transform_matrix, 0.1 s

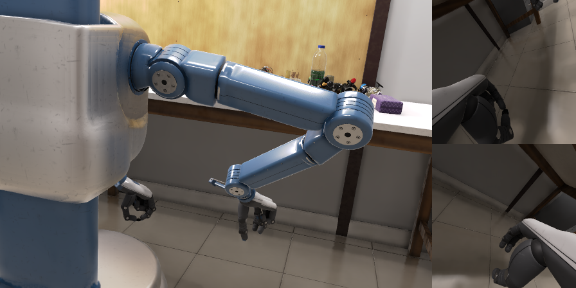R 405 -461 324, 6 -3 -100, 91 -42 7, 55, tips 22 28 177, 33 105 178, 9 104 178, -14 57 94, -30 55 85. L 491 25 225, 1 1 -100, -73 69 0, 5, tips 24 -46 155, 26 -83 157, 9 -63 92, -14 -60 82, -31 -59 74. Camera -987 -666 1040, 93 24 -28, 27 -96 8
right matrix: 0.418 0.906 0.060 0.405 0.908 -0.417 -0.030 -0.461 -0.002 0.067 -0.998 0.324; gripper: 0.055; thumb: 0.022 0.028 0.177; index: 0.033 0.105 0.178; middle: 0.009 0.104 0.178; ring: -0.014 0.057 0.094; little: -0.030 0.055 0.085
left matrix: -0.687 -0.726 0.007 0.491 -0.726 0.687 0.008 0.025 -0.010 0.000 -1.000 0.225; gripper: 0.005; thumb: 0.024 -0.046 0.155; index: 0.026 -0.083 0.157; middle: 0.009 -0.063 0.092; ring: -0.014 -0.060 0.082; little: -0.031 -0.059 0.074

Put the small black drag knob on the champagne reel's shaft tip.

right matrix: 0.419 0.906 0.059 0.405 0.908 -0.418 -0.030 -0.461 -0.003 0.067 -0.998 0.324; index: 0.033 0.104 0.178
left matrix: -0.712 -0.702 -0.005 0.471 -0.702 0.712 0.012 0.052 -0.005 0.012 -1.000 0.249; gripper: 0.000; thumb: 0.025 -0.050 0.153; index: 0.027 -0.079 0.155; ring: -0.015 -0.060 0.082; little: -0.030 -0.058 0.074
